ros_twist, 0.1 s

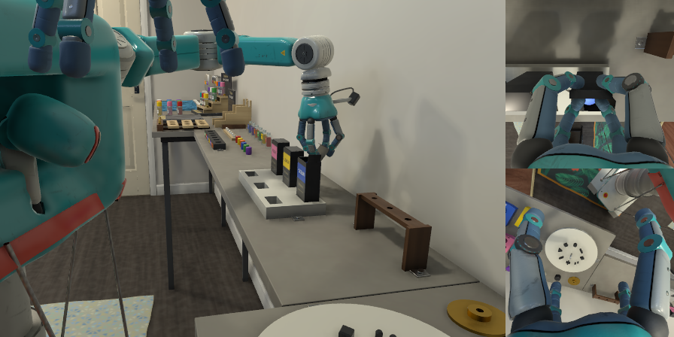R 295 -141 324, 0 0 -100, 0 100 0, 126, tips 0 -73 123, 72 0 123, 0 72 123, -72 0 123. L 444 464 134, 12 4 -99, 91 -40 9, 24, tips 0 21 122, 18 0 121, 0 -17 121, -19 0 121. Base. Camera 424 -423 321, -14 96 -25, 99 15 1

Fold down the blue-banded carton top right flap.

right_twist: {linear: {x: 0.000, y: 0.000, z: 0.000}, angular: {x: 0.00, y: 0.00, z: 0.00}}
right_gripper: {position: 0.126}
right_thumb: {thumb_x: 0.000, thumb_y: 0.000, thumb_z: 0.000}
right_index: {index_x: 0.000, index_y: 0.000, index_z: 0.000}
right_middle: {middle_x: 0.000, middle_y: 0.000, middle_z: 0.000}
right_ring: {ring_x: 0.000, ring_y: 0.000, ring_z: 0.000}
left_twist: {linear: {x: 0.000, y: -0.006, z: 0.008}, angular: {x: 0.00, y: 0.00, z: 0.00}}
left_gripper: {position: 0.036}
left_thumb: {thumb_x: 0.000, thumb_y: 0.000, thumb_z: 0.000}
left_index: {index_x: 0.000, index_y: 0.000, index_z: 0.000}
left_middle: {middle_x: 0.000, middle_y: 0.000, middle_z: 0.000}
left_ring: {ring_x: 0.000, ring_y: 0.000, ring_z: 0.000}
cmd_vel: {linear: {x: 0.000, y: 0.000}, angular: {z: 0.00}}
